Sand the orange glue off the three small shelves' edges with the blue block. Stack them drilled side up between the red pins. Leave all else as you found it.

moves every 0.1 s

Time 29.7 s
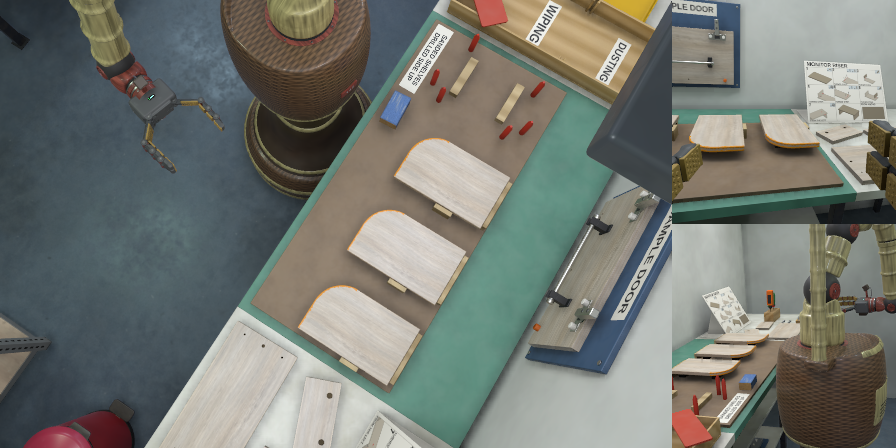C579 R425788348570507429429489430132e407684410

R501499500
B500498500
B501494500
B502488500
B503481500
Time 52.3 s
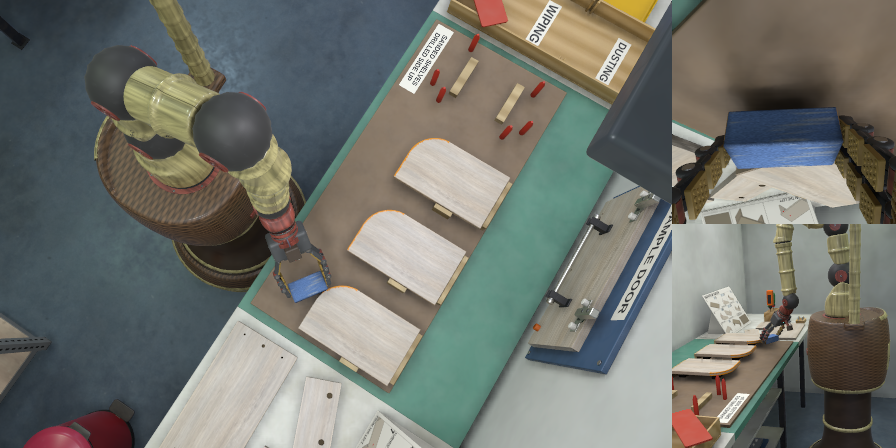C579 R484837277523577441593501537088e466679319

R546499513500503498500
R526499505
hold
hold
hold
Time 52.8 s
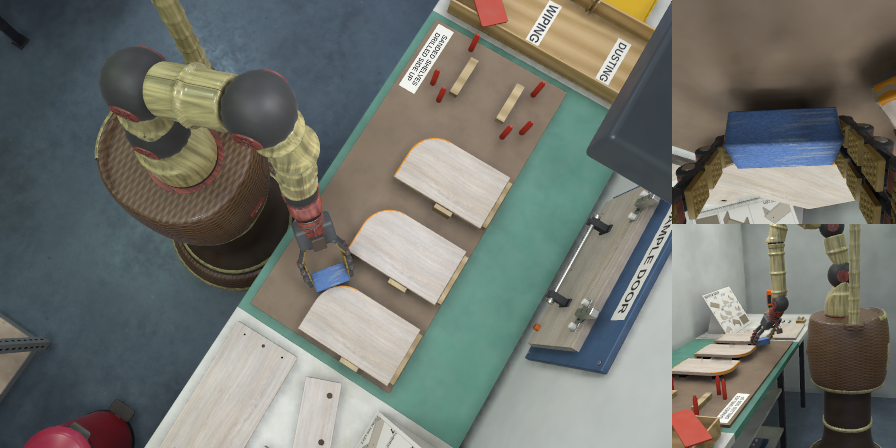C579 R496837282522577440594500534088e473679326

R501498499499498500500
R498497502499497500500
R478497495
R459496486
R464497483
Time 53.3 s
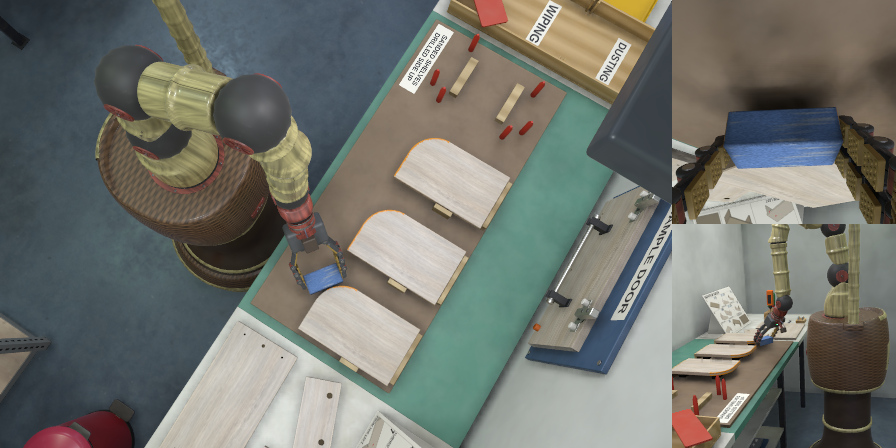C579 R489836280524577441593500537088e468679323

R488498487499502500500
R520499500499508501500
R542500510499515500500
R551499510499519499500
R545500505499521499500
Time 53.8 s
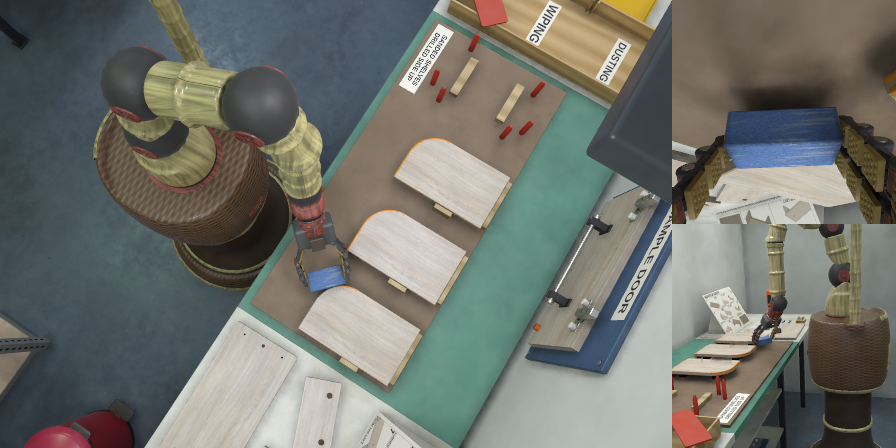C579 R496836282513577438598501521088e476679328

R531499503499520499500
R517498503499520498500
R495497505499519498500
R478497507500518499500
R480497503500513500500
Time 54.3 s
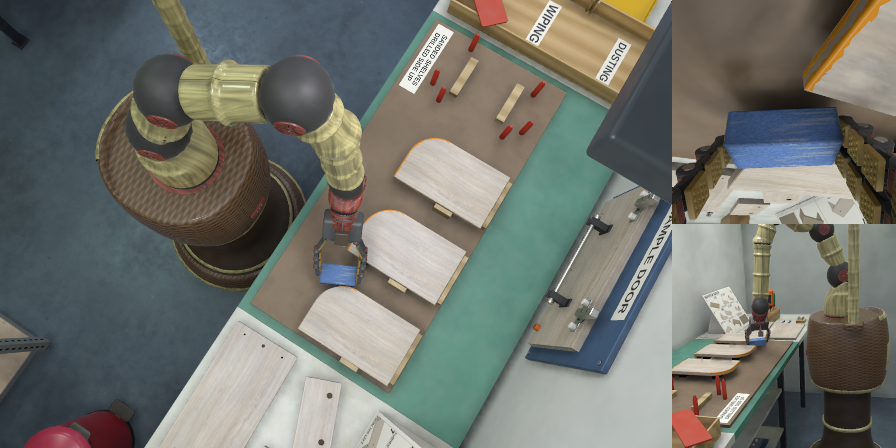C579 R501836284492577436599500486088e485680332

R494498497500508500500
R515500492500506500500
R531500489500507500500
R539501486499509500500
R537501486499509500500
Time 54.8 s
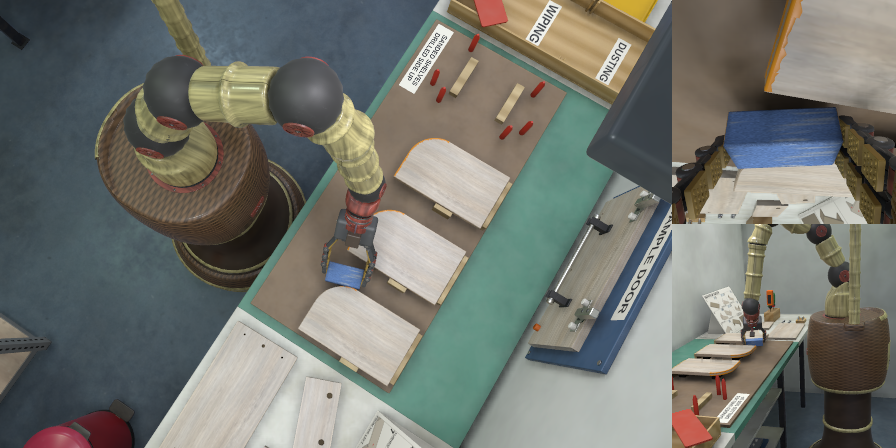C579 R508836283483577439596501473088e490683331

R526500491499507499500
R510498498499505499500
R482497509499503499500
R461495516
R462496509500494500500
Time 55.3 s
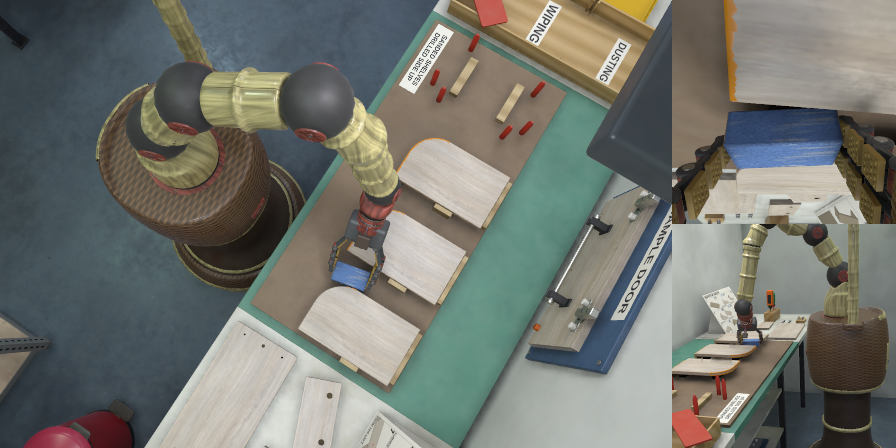C579 R508836284478577440594499465088e491683332

R481498496500489500500
R514501486500495501500
R537502484500505501500
R540501486500510501500
R521501494499508500500
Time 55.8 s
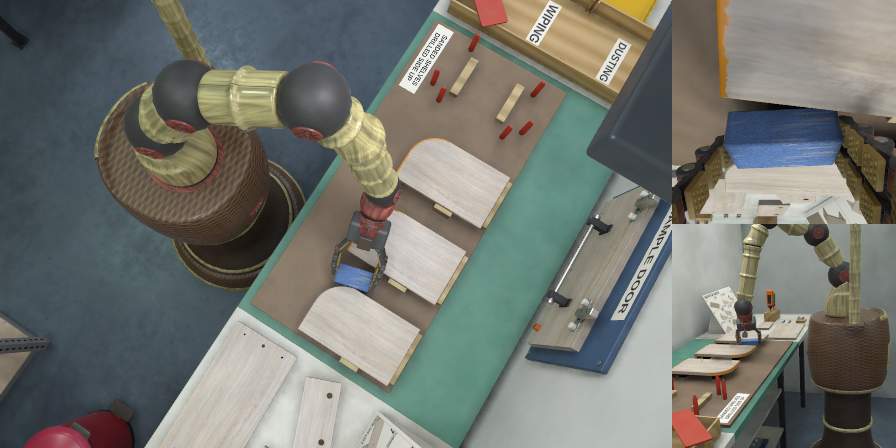C579 R514837281478577440595501467088e493685330

R487497507499504499500
R462495516
R465495510500496499500
R487498496500493500500
R519501484501499501500
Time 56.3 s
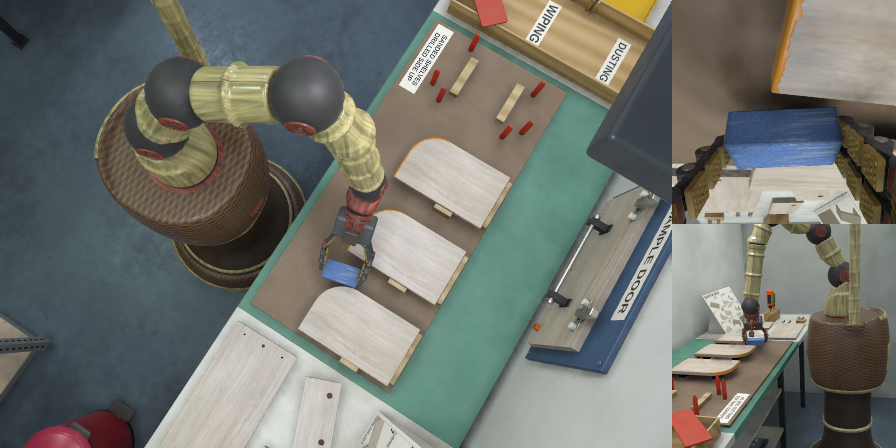C579 R504836284481577439595499469088e490682332

R539502481500506501500
R536501486499508501500
R516498495499503500500
R498485503499497499500
R490471506500494499500
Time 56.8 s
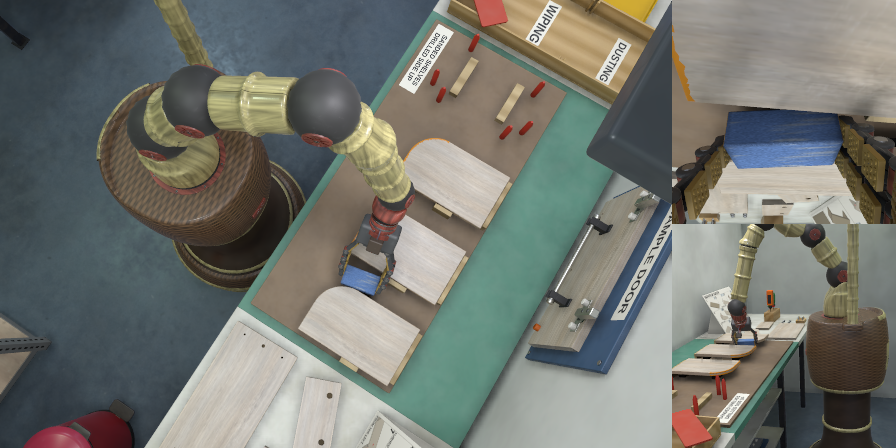C579 R516835280477576440594501465088e493684330

R485466507500489499500
R482469506500485500500
R480475503500483501500
R481479500500482501500
R480483498500482500500
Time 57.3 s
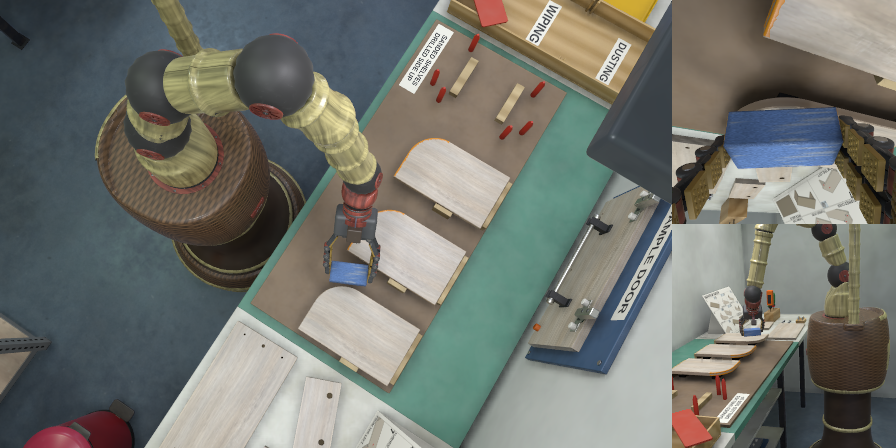C579 R508821283494577436600500490088e477669334

R479484497500482500500
R478485497500482500500
R479485497500482500500
R479485497499482500500
R479485497499482500500
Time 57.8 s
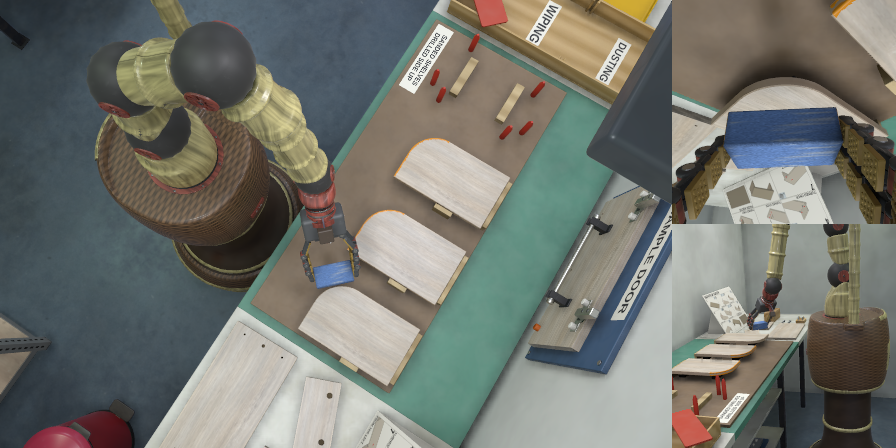C579 R498814282515577438597500523088e458661333

R480487498500484500500
R483489498500486501500
R489493499500491501500
R496496499
hold
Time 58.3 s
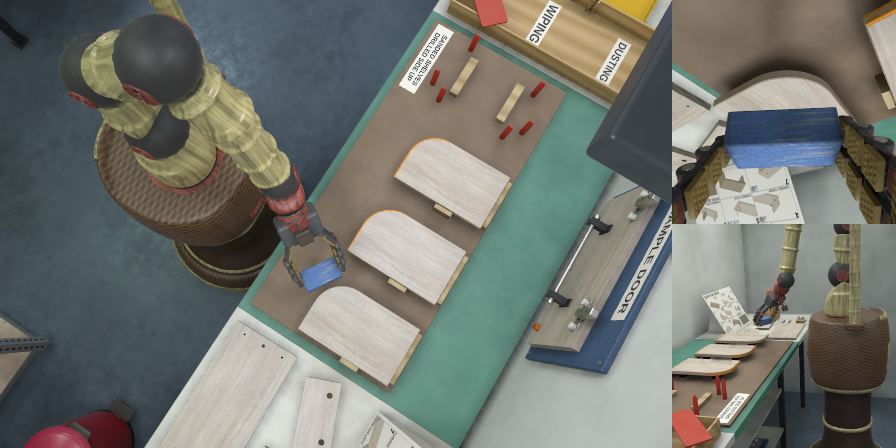C579 R491810281527577442591500543088e445657333

hold
hold
hold
R497498500
R497499500
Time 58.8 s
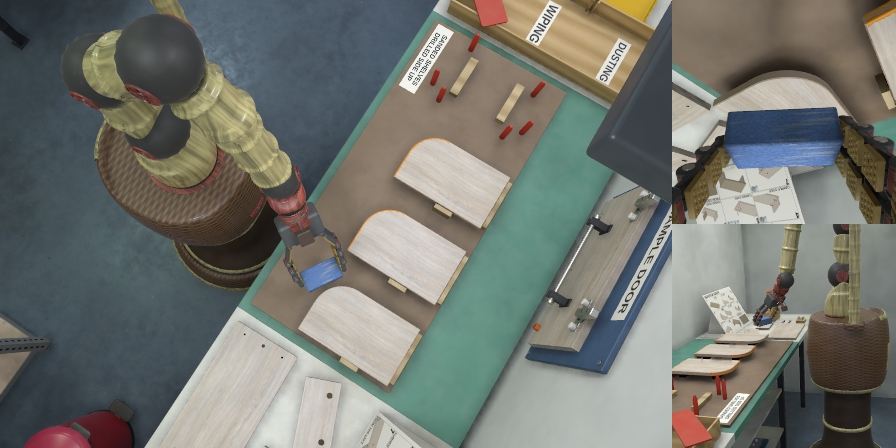C579 R491810281527577442591500542088e445657333

hold
hold
R499498500
hold
R502501506500499499500
R508505516500497499500
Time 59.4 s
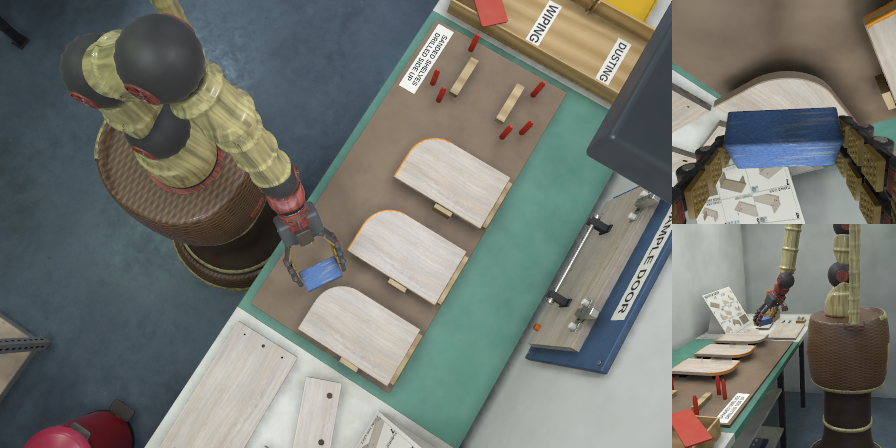C579 R491810282527577442591500542088e445657334

R515510529500495500500
R520514538500493500500
R523517544501491500500
R524517545501491499500
R523516545501491499500
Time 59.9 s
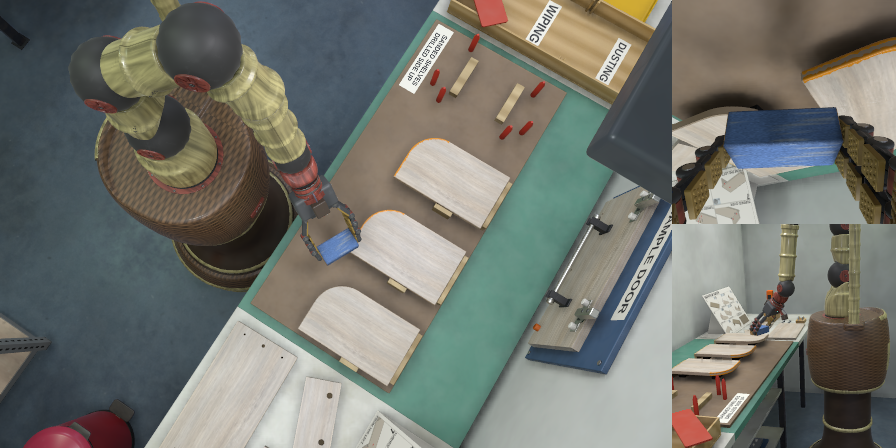C579 R502818301534576445585500552088e457663342

R522517544501491500500
R523516544501491500500
R525516544501492500500
R524518543501492499500
R522520538501492499500
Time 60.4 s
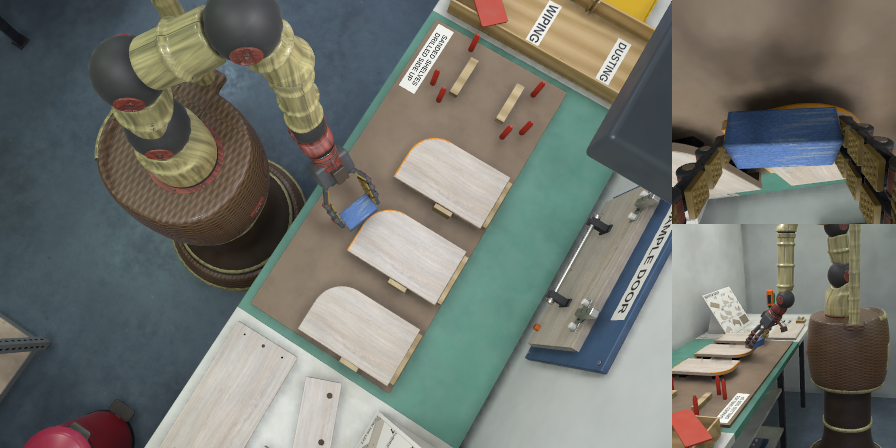C579 R514827323541576450577501564088e469671355

R519521528501493500500
R516521514501495500500
R507517499501494500500
R493508485501492499500
R480500471501490499500
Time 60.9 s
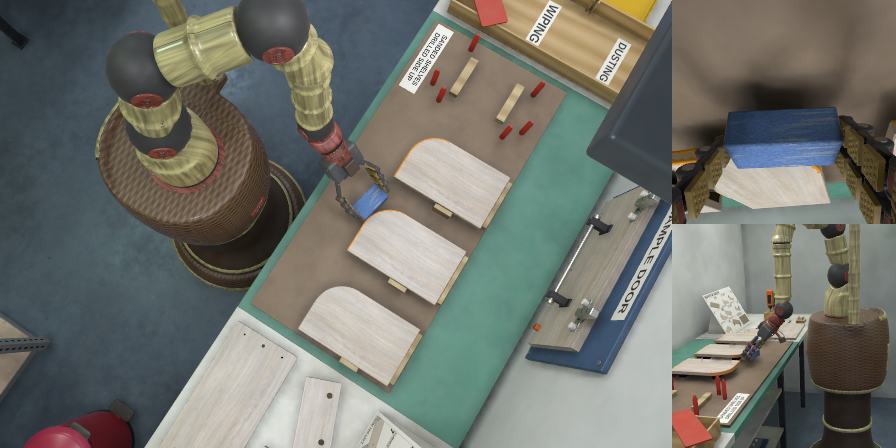C579 R520837329546577455569500572088e476680357

R468497460500488500500
R467498453500488500500
R469499451500490500500
R473499454500494500500
R476498458499498499500
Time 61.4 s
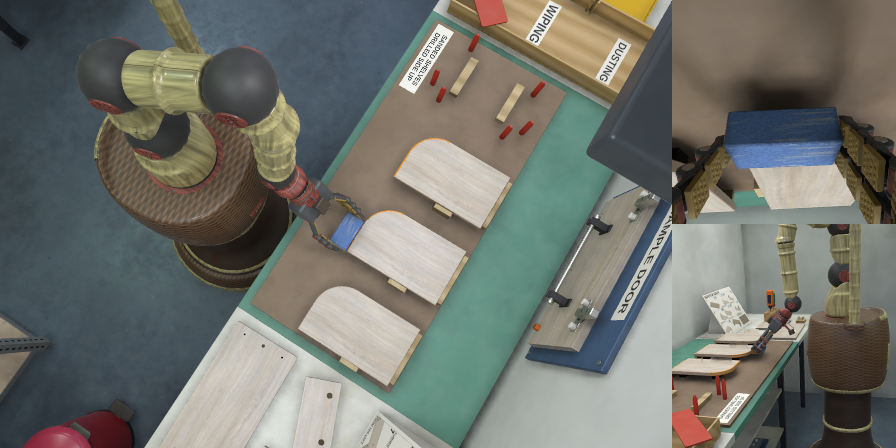C579 R504837308554578467554499584088e465679331

R479499468
R488498488
R499498509
R511498528499503501500
R519498538500505501500
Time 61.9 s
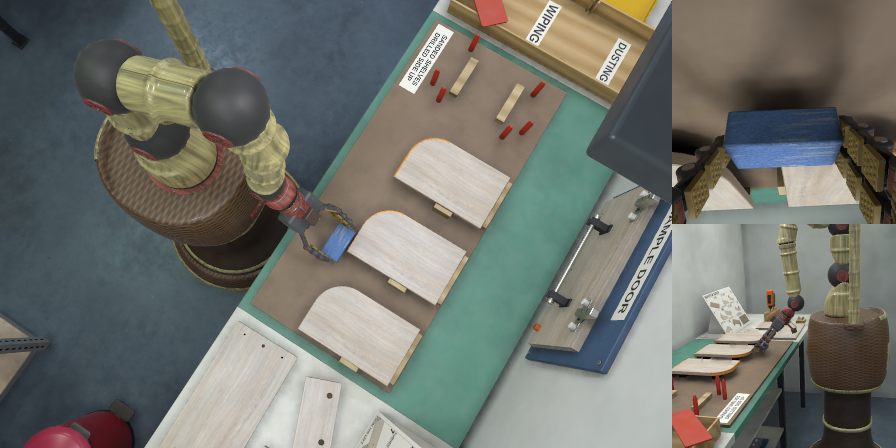C579 R501837305553577465556500583088e465679330

R526497543500507500500
R531497544501508499500
R525498532501507499500
R514498512
R497498488501497500500
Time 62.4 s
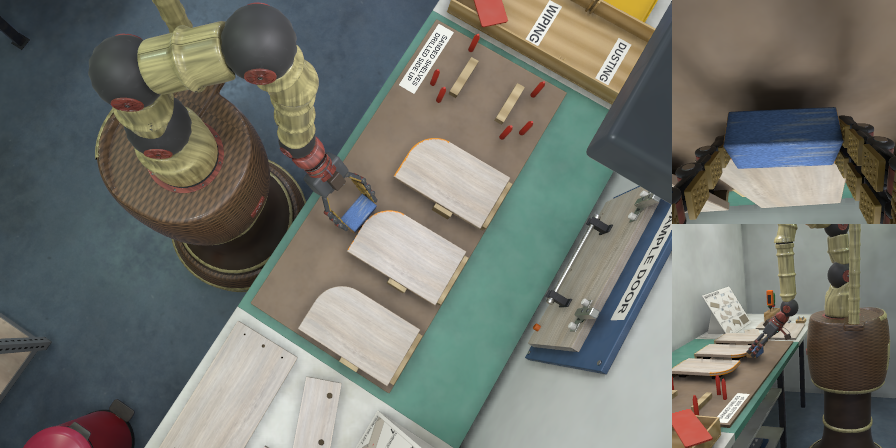C579 R514837322549577458565500576088e472679350

R483498470501491500500
R475498459500489499500
R472499453499492499500
R472500454
R479499469499504500500
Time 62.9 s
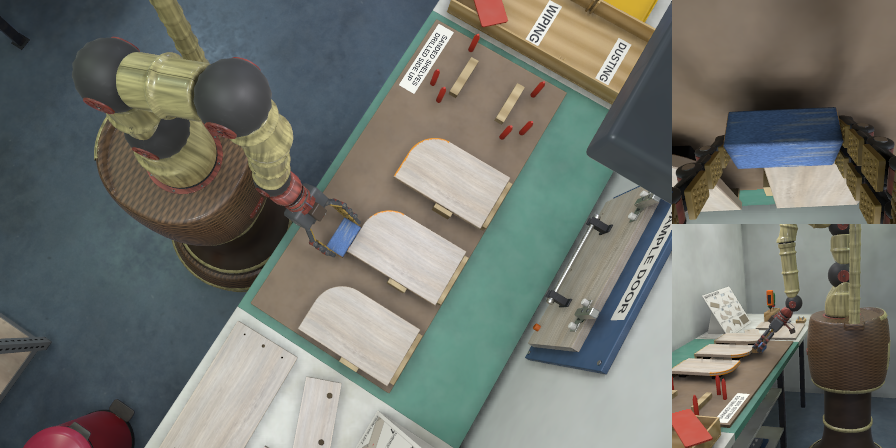C579 R502837304554577467553499585088e463679328

R487498489499509500500
R494498511499514500500
R496498525499517500500
R501498532500520500500
R508497533500520500500
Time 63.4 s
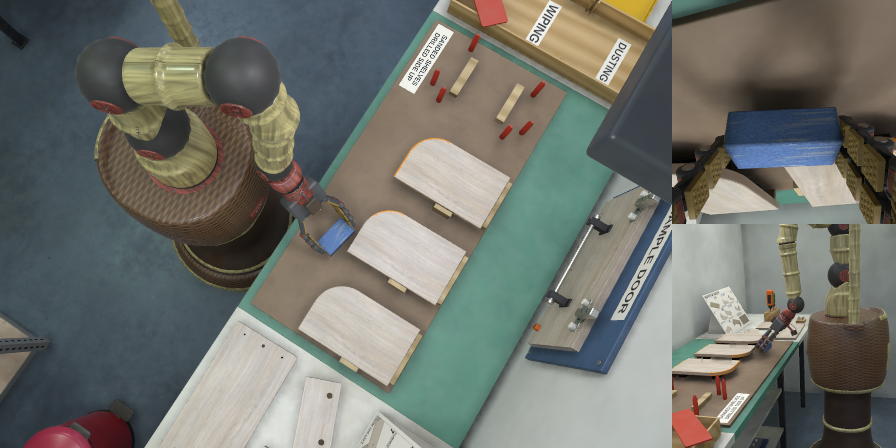C579 R499837309544577454572500569088e468679341

R517497532500520500500
R523498531500520500500
R532499528501521500500
R541499525501520500500
R549500522501514500500
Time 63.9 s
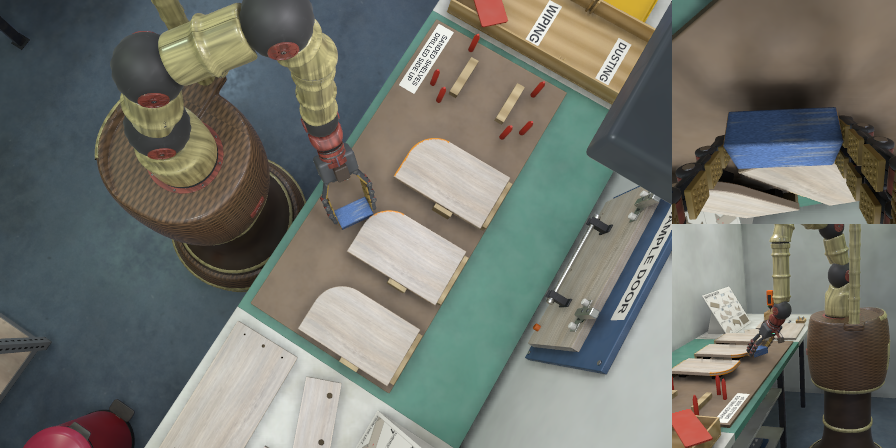C579 R513836324525577441592500539088e480680362

R550500519
R534500510
R514498503
hold
hold
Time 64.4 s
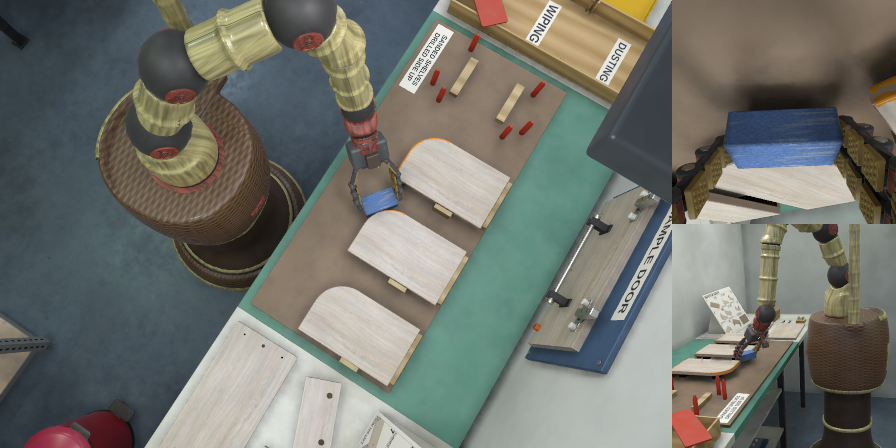C579 R528837330522577440594500534088e486682365

R498498500500499499500
R496498502499497500500
R477497496499498500500
R459496486
R465496483
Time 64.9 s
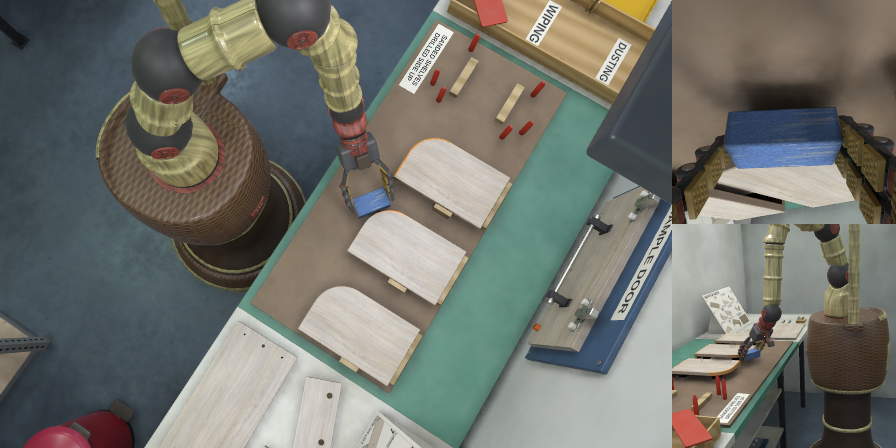C579 R520836329524577440593500537088e483681365

R488498487500502500500
R521500501500508501500
R542501512500514501500
R549500512499519500500
R541500506499521499500
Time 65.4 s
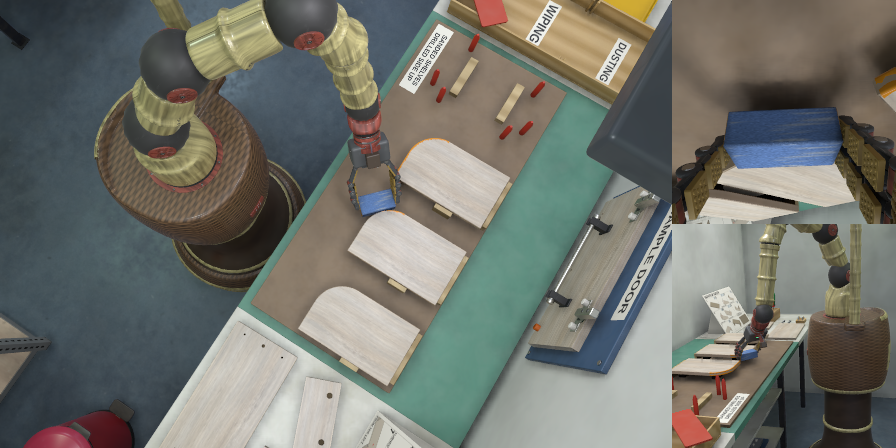C579 R528837330513577437598501521088e489683366

R526499503499520499500
R513497504500520499500
R492497507500519499500
R479496508500518499500
R480497502500513500500
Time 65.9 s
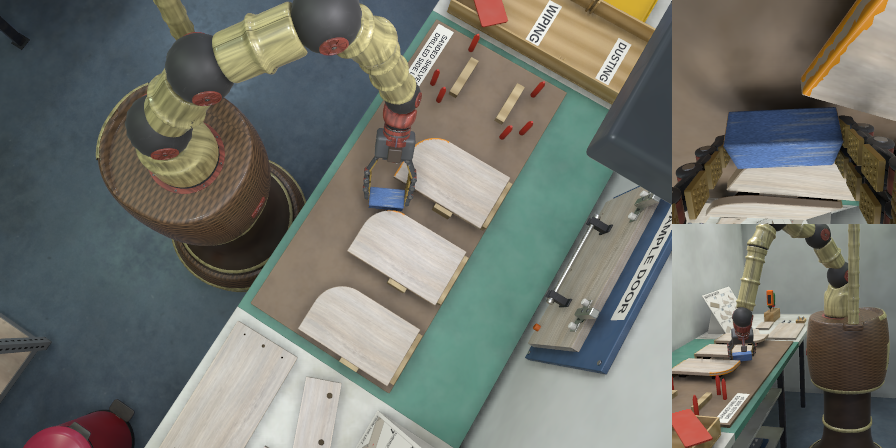C579 R532836333491577436599500487088e495687367

R494498496500508500500
R515499491500506500500
R530500491500507500500
R538500489500508500500
R535500488500508500500
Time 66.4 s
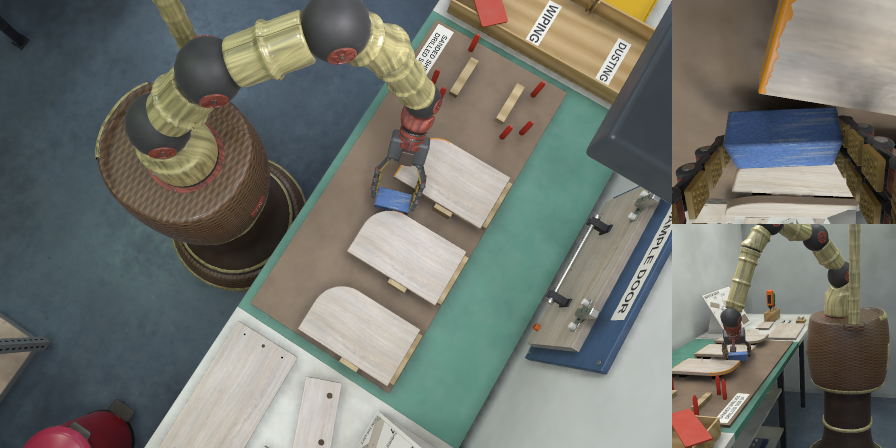C579 R540837331482577438596500473088e501692364

R524499493500507500500
R508498501499505499500
R482497511499503499500
R461495517
R462496509500494500500
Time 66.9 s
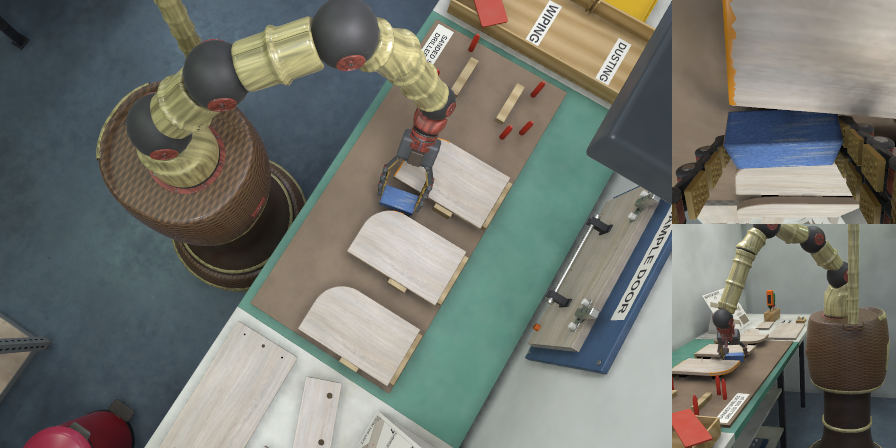C579 R539836333478576439594500465088e501693365

R480498495500489500500
R514500486501495500500
R538501485501505501500
R539501489500510501500
R520501497499508500500
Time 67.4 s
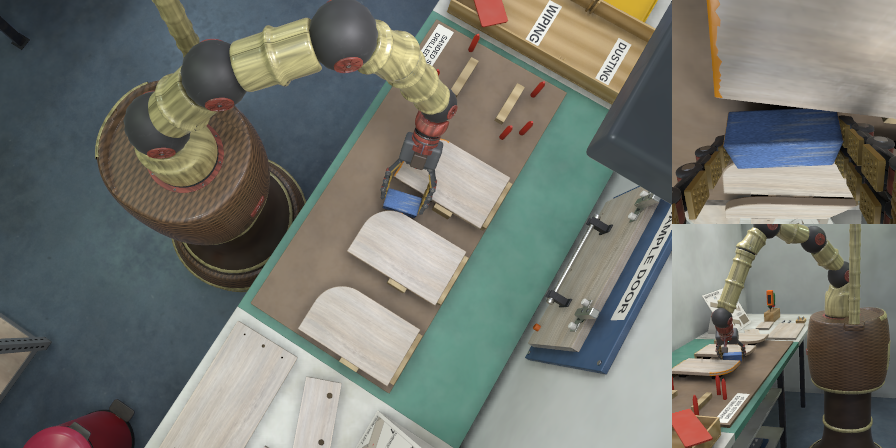C579 R545837329478577440594501467088e504695362

R486497510
R462493517
R464495509500496499500
R486498495501493500500
R519501485501499501500
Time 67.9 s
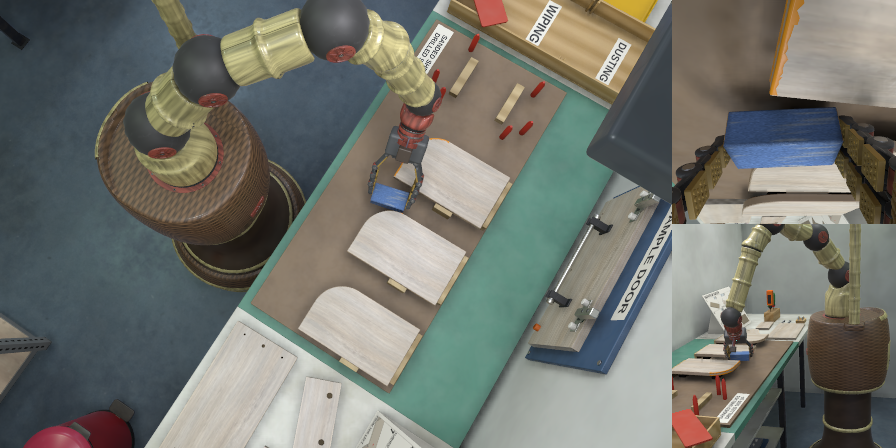C579 R536836332481577439595499469088e499691365

R540502483500506501500
R534500489499508501500
R515497498
R497483505500497499500
R489471507500493499500
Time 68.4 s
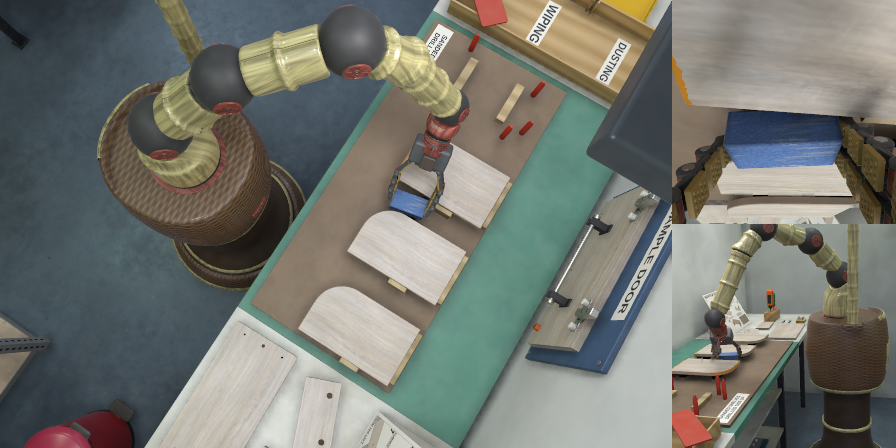C579 R548835329477576440593500464088e504695362

R484467507500489499500
R482469506500485500500
R481474503500483501500
R480479501500482501500
R479483499499482500500
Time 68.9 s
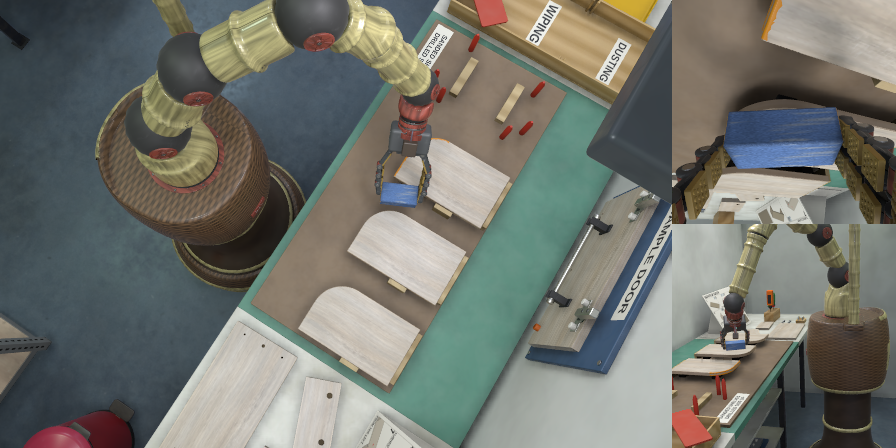C579 R539821332494577436600500490088e489678364

R478484497499482500500
R478484497500482501500
R479484497500482501500
R479485497500482500500
R478486497500482500500
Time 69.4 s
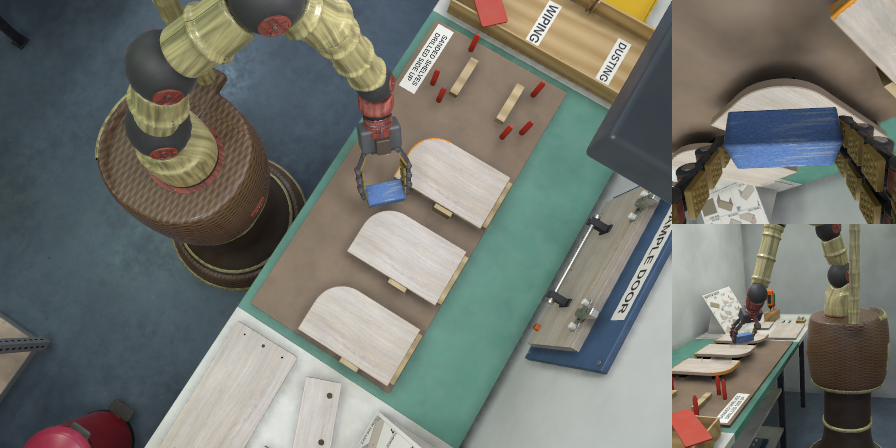C579 R529814331515577437597500523088e474666363

R480486497500484500500
R483487497500486500500
R490492498500492500500
R495497499500497501500
hold
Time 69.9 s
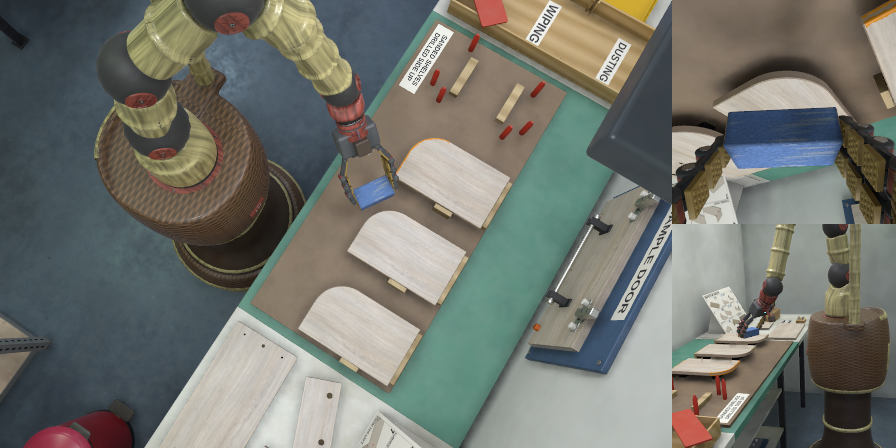C579 R522810330527577442591500542088e463660360

hold
R498498500500500499500
hold
R501500505500498499500
R508505516500497500500
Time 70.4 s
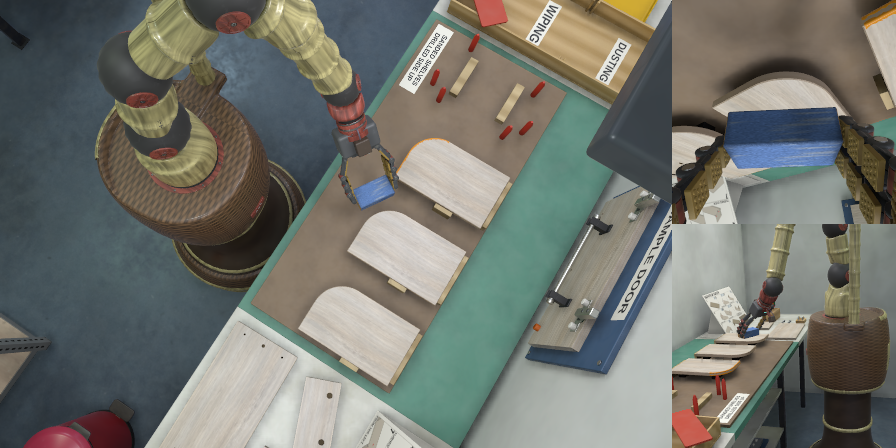C579 R522810330528577442590500543088e463661361

R515511528500495500500
R520514539500493500500
R523516543500492500500
R523516545501492500500
R523516544501492500500
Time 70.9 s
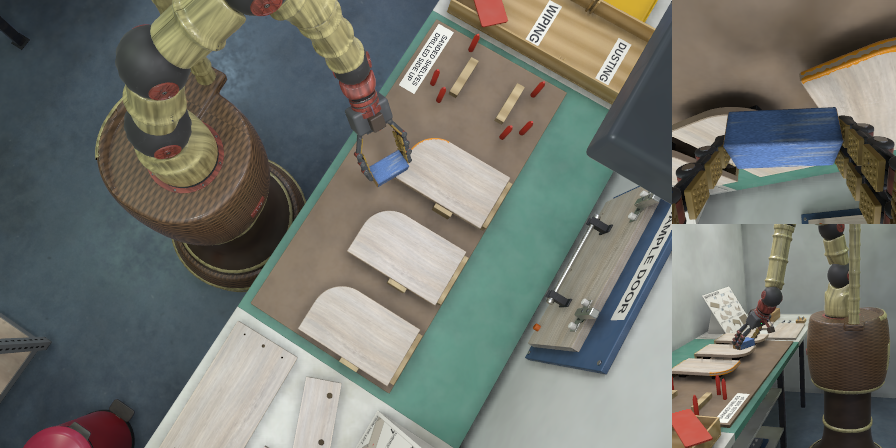C579 R533818349533576445585501552088e472668372

R522516543501491499500
R522516542501491499500
R523516543501491499500
R523517542501492500500
R522519538501492500500
